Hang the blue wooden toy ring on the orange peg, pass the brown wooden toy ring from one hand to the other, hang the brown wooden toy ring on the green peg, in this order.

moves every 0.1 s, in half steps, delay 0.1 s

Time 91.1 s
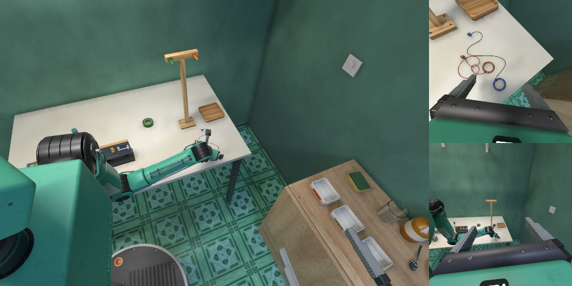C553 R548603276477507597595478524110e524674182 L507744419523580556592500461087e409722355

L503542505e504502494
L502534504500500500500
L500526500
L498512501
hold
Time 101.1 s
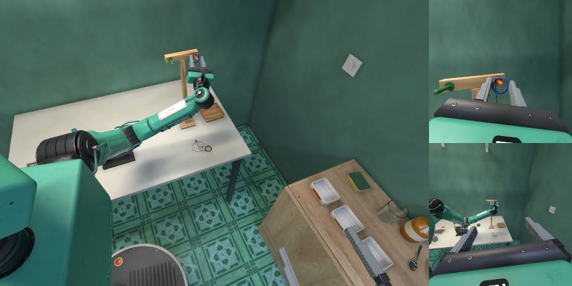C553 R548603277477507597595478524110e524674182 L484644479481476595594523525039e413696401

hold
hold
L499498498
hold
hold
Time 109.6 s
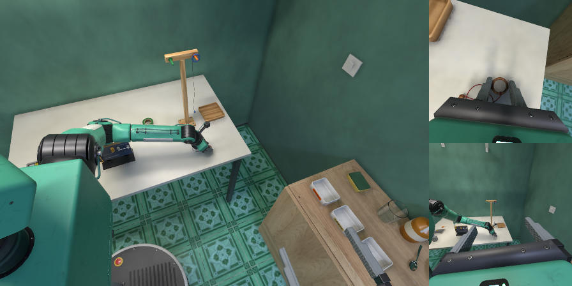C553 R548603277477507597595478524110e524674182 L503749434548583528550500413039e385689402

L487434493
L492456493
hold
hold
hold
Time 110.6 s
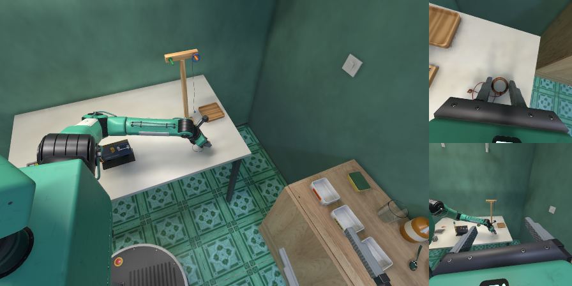C553 R548603276477507597595478524110e524674182 L501740433548583528550500413039e382684406

hold
hold
hold
hold
hold
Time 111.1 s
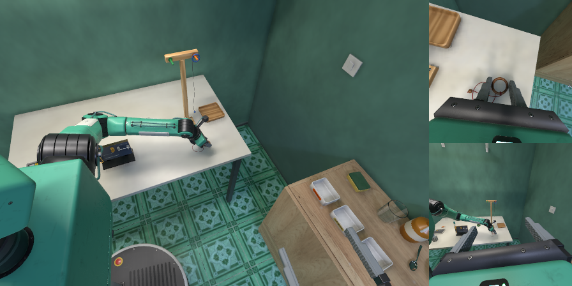C553 R548603276477507597595478524110e524674182 L501740433548583528550500413039e382684406

hold
hold
hold
hold
hold
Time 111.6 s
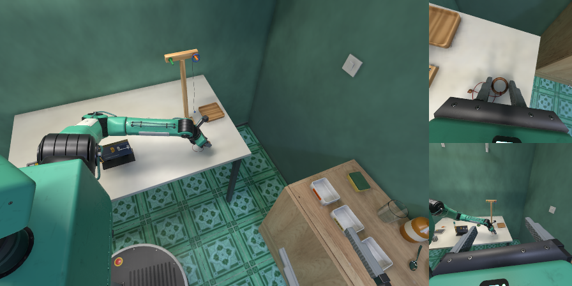C553 R548603276477507597595478524110e524674182 L501740433548583528550500413039e382684406

hold
L496494497
L480478488499496498500e483500493
L462466474499492498500e461496486
L439476455500490496500e441500472
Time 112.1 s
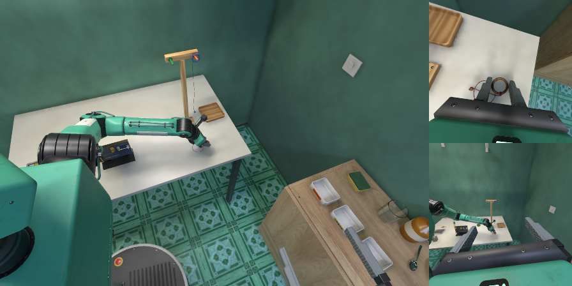C553 R548603277477507597595478524110e524674182 L497737431548583529552499415039e378683404

L424494442500488496500e428508456
L416512435499484498500e424518440
L416524433500484500500e430522428
L418534432500486500500e433522422
L423538432501488502500e439520419
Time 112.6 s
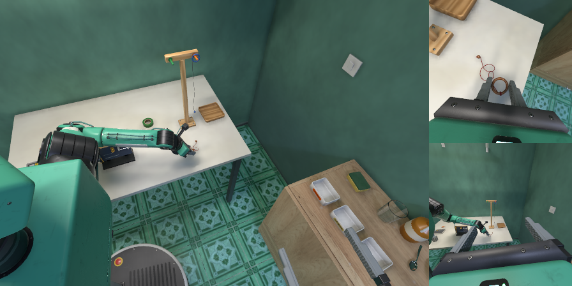C553 R548603276477507597595478524110e524674182 L476741414546582534562498422039e358686388

L432538432501488502500e449520421
L439536432501490502500e458516427
L453532439502494504500e467514436
L467526447500496504500e479514446
L480526465e492514462
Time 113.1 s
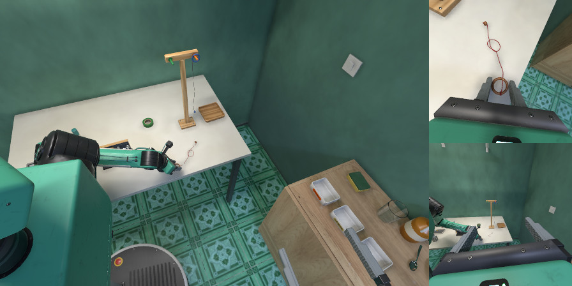C553 R547603276477507597595478524110e524674182 L462750398541583538568500427039e347690369

L489524479500498500517e498512479
L495514491e500506491
Le502502499
hold
hold
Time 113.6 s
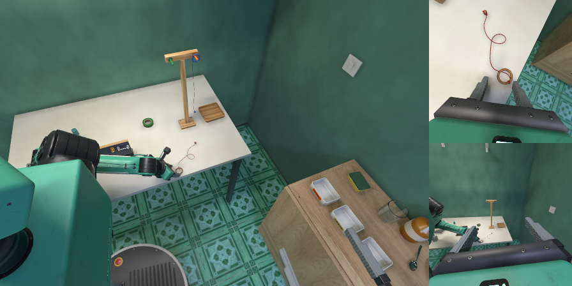C553 R548603276477507597595478524110e524674182 L461754395541583539569500428056e346692366

hold
hold
hold
hold
hold
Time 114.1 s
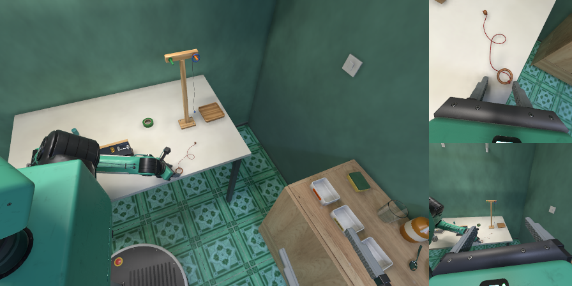C553 R548603276477507597595478524110e524674182 L461754395541583538569500427056e346692366

hold
hold
hold
hold
hold
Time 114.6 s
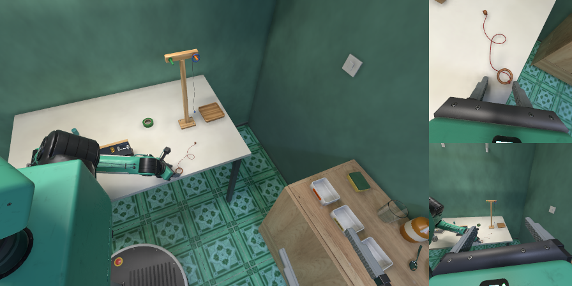C553 R548603276477507597595478524110e524674182 L461754395541583538569500427056e346692366

hold
hold
hold
hold
hold
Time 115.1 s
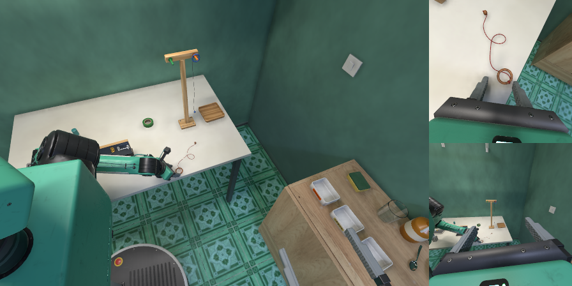C553 R548603276477507597595478524110e524674182 L461754395541583538569500427056e346692366

hold
hold
hold
hold
hold
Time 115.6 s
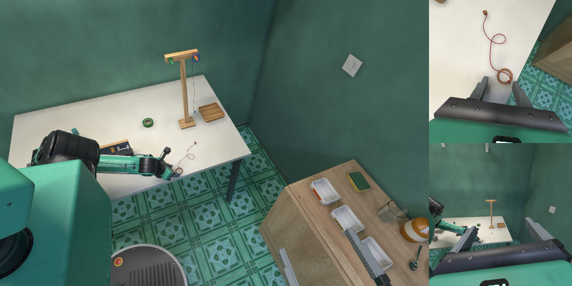C553 R548603276477507597595478524110e524674182 L461754396541583538569500427056e346692366

hold
hold
R481498507499502503500 L499472498
R465500520496506506500 L500440500498500501500e496482522
R454506532494510510500 L502416499491506500500e494466546
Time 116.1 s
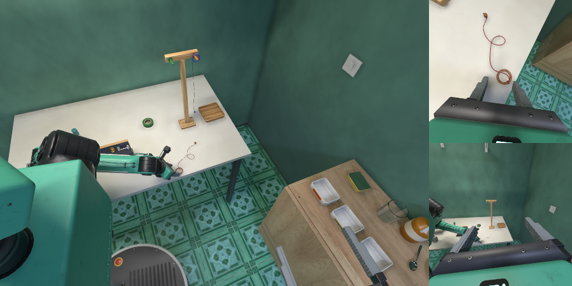C553 R544603278479508597596481522110e524674182 L461748395540583538569500427056e346690368

R449512541493510513500 L506406499482510500500e497450569
R449520550491510513500 L513400498477512498500e503442581
R449524555491512513495 L517398498474512497500e509440579
R449526555489512514500 L521396496474512497500e514446571
R449526555489510514494 L521394498474512497503e521454563
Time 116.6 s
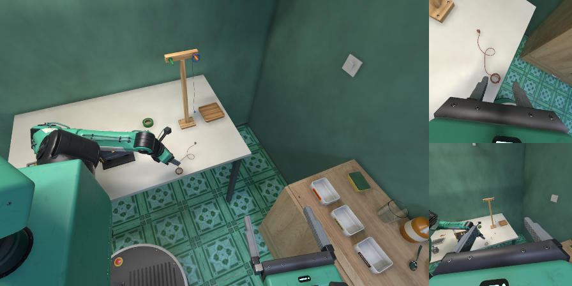C553 R532609292488514598599494513105e524674183 L464721395544588516561484422056e346675387

R449528555491510513500 L521396496471510497500e525462554
R452528556491508513496 L522396495471510497500e529474548
R452528556490508512500 L523394497470508495500
R452530556492508511496 L523394497470508495500
R451530554492506511500 L525394496470506493500
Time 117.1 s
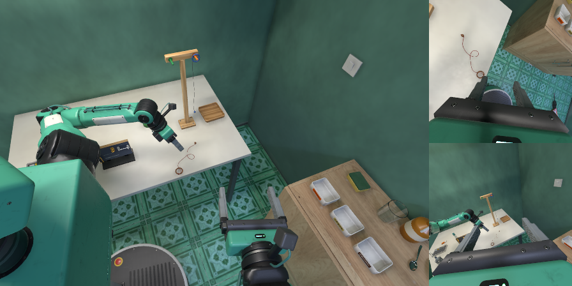C553 R519617308494521598600507505093e527674192 L470693395548587489553461425059e353668399

R451530554492504511496 L525394496470506493500
R452530556491504509500 L525394496470504490500
R452530556493502508496 L527392495470504490500
R452530556495500507500 L527392495470502489500
R454530555494500505496 L529392496471500488503
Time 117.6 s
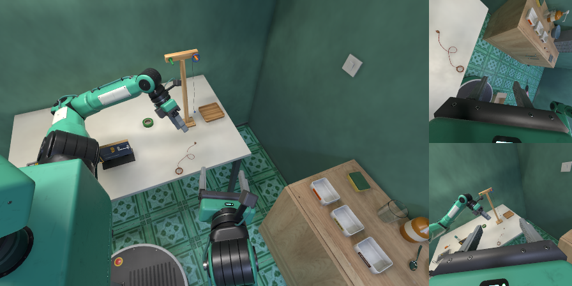C553 R507625324494527596599516501085e527676208 L477665394553577464546438436059e365665409

R455532557494500505500 L529392494471500488500e538472535
R455532557493498504496 L527390495472500485500e534468532
R455532557495496503500 L528390497472498485500
R454530555496494502496 L529390496473496482500
R455532557496494500500 L530388494475496481500
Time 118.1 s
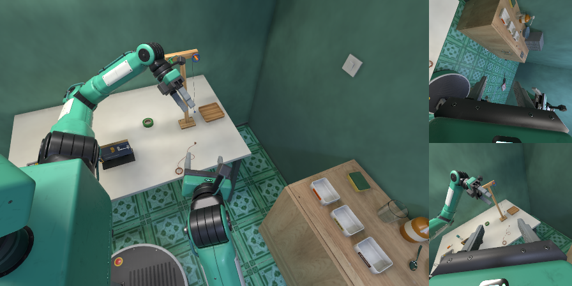C553 R495634340491532594598519503073e524679224 L485635394562558447537419455062e375658417

R455532557495492498496 L530388494475496481500e528464524
R455532557496492497500 L529388494476496479500e524462521
R457532556496492497496 L529390494478496478500e521466519
R457532558497490495500 L529388492478494475500e524466517
R457534558497488495496 L529388492478494475503e522462516
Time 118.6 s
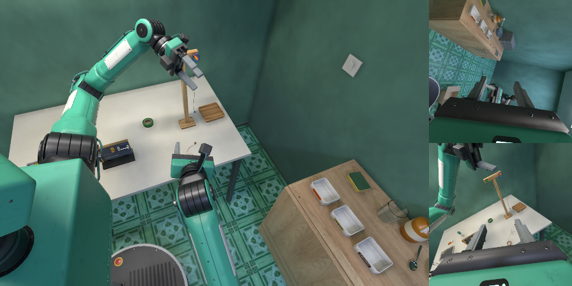C553 R484644357485536592598517510065e519680238 L492606392572533439522406475062e382648423

R459534557497488495500 L529388492480494474500
R460534558498488492500 L529388490480494474500
R460534558499486489500 L529388486482494473500
R462536557499486489500 L528390484485494474500
R465536558500486491500 L528390479486494473500
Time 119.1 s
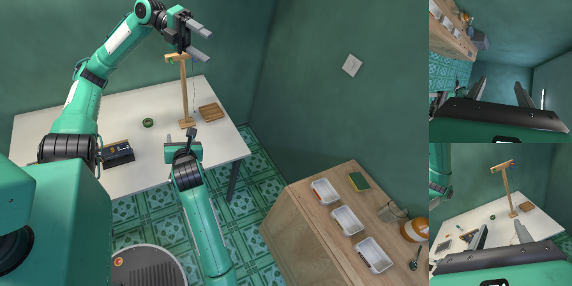C553 R474654374476540589597509522061e515678249 L499576390579506439501400491065e388636427

R468536557500486491500 L526392476486496471500
R473534552499488489500 L523398470486496473500
R478532549499488489500 L520408465490496476500
R486530543498490492500 L517424458491496478500
R490526534499492494500 L511444456493496481500
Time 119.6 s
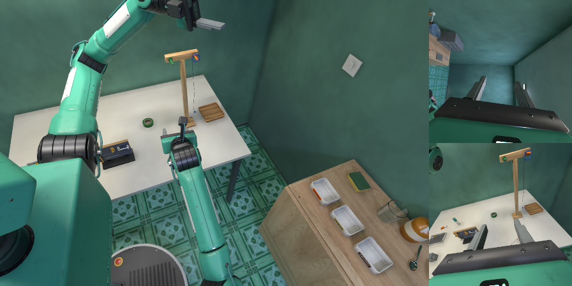C553 R468663388470543585595502533061e511675260 L505551381579482442479402502065e391619428

R496514518 L505470470
hold
L498498496
hold
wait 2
R497496495 L496498493
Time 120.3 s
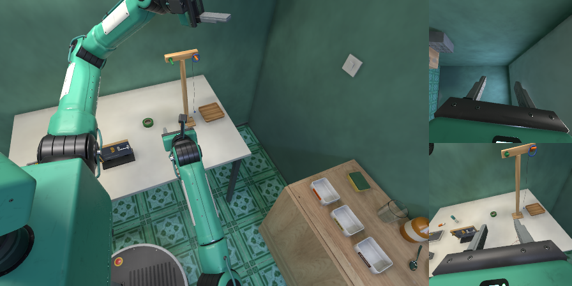C553 R467665391469544584594500534061e510674261 L506547378579478443475403503065e392617428

hold
R496496496 L495498494
hold
R498498496
L498498496
R498500496 L498500496
R498504496e497508504 L498506496e503512501
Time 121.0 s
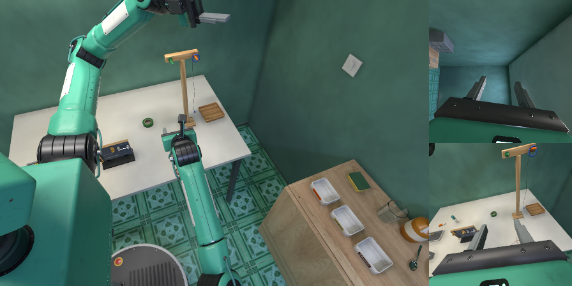C553 R467665391469544584594500534061e510674261 L506547378579478443475403503065e392617428

R499512498e497516504 L497512495e503520501
R499520498e497522504 L498522496e500526500
R499528498e499530503 L498526496e500532500
R498538496e499538503 L496536496e500540500
R498544496e498542501 L498544496e498546501
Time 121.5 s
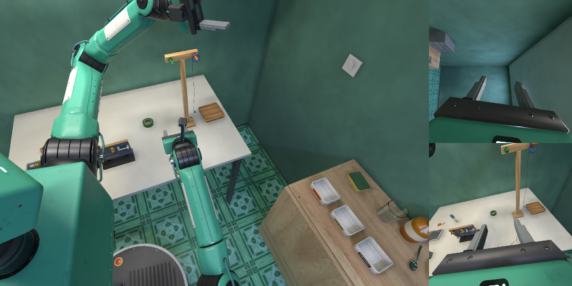C553 R467672391469544584594500534061e510682261 L506554378579478443475403503065e392624428

R498548496e497544499 L498548496e497550499
R498548496e498544501 L498548496e498550501
R499544498e499544503 L496544496e498548501
R499540498e499542503 L497540495e500544500
R498540496e499540503 L497538495e500544500
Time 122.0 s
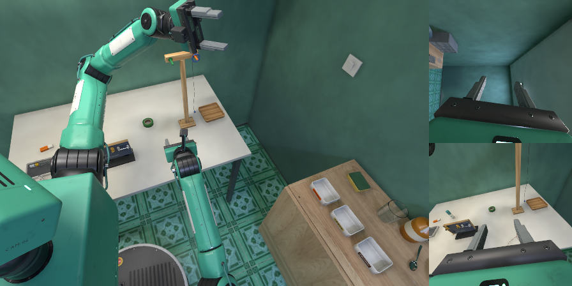C553 R467684391469544584594500534061e510694261 L506566378579478443475403503065e392637428

R498540496e499540503 L498540496e500544500
R498538496e499540503 L496538497e500542500
R499538498e499540503 L496538497e498542501
R497538499e499540503 L498538496e500542500
R498542496e499542503 L498540496e500544500
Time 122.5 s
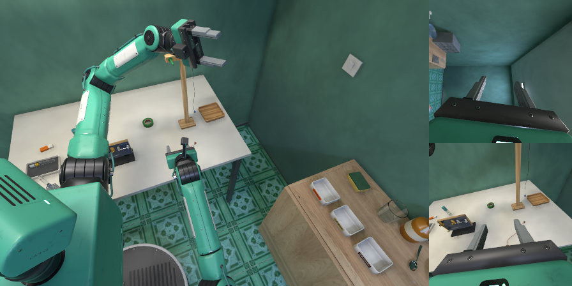C553 R467695391469544584594500534061e510705261 L506577378579478443475403503065e392648428

R498540496e499542503 L498540496e500544500
R499540498e499542503 L497540495e498546501
R499538498e499542503 L498540496e500544500
R498542496e499542503 L498542496e498546501
R498540496e499542503 L498540496e500544500
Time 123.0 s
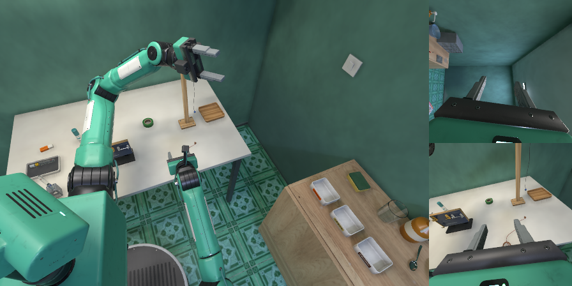C553 R467708391469544584594500534061e510716261 L506590378579478443475403503065e392659428

R499540498e499542503 L497540495e500546500
R499542498e499542503 L496542497e498546501
R498542496e498542501 L496542497e497546499
R498538496e498540501 L496536497e500542500
R499538498e499538503 L500538496e500540500
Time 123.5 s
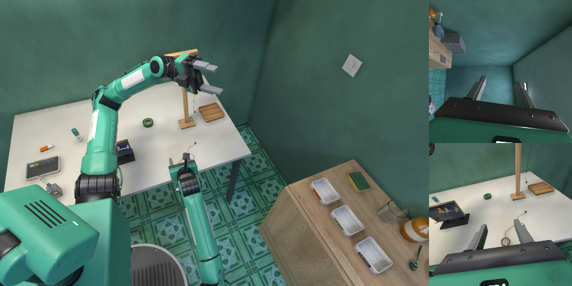C553 R467718391469544584594500534061e510728261 L506600378579477443475403503065e392671428

R499538498e499540503 L498538496e500542500
R497538499e499540503 L496536496e500542500
R496538497e499540503 L498540496e500542500
R498540496e498542501 L498540496e498544501
R499538498e499540503 L498538496e500542500
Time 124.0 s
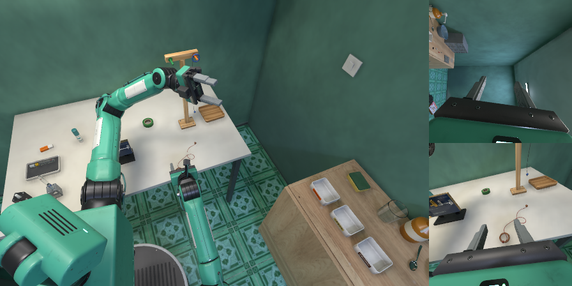C553 R467729391469544584594500534061e510739261 L506611378579478443475403503065e392682428

R499540498e499540503 L498540496e500542500
R499538498e499540503 L498538496e500542500
R499534498e499538503 L498534496e500538500
R499526498e500534504 L498526496e502532499
R498518496e502524504 L496516497e500524500
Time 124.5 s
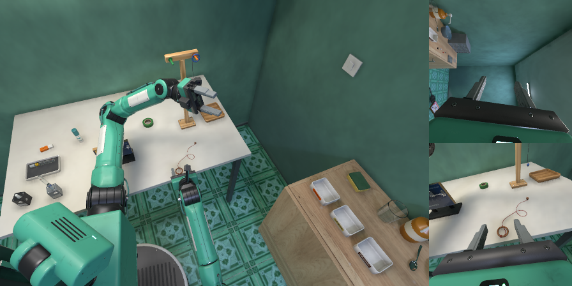C553 R467740391469544584594500534061e510749261 L506622378579478443475403503065e392692428

R498508496e502512504 L498508496
Re499502503
L497500495
hold
hold
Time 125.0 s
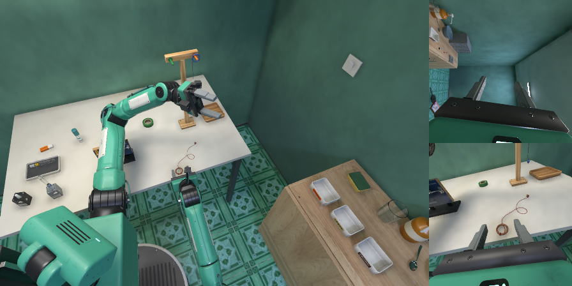C553 R467741391469544584594500534061e510750261 L506623378579478443475403503065e392693428

hold
R491516513
R483534529
R482544531e487498518
R488544524501500497500e499488512
